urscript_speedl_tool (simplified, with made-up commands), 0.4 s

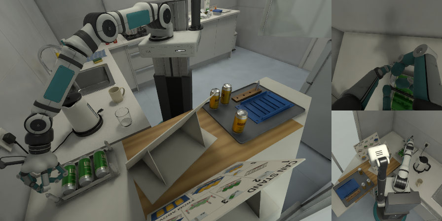R -524 513 204, -21 80 -56, 28 60 75, 22, tips 0 3 145, 26 -8 109, 16 22 109, -15 21 108, -26 -8 109. Camera 637, -9 67 74, 99 13 0

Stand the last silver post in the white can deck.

speedl(in_tool([-0.001, -0.026, -0.034, 0.00, 0.00, 0.00]), a=5)
rq_move(222)
set_thumb([0.000, -0.003, 0.001])
set_index([0.000, 0.000, 0.000])
set_middle([0.000, 0.000, 0.000])
set_ring([0.000, 0.000, 0.000])
set_little([0.000, 0.000, 0.000])
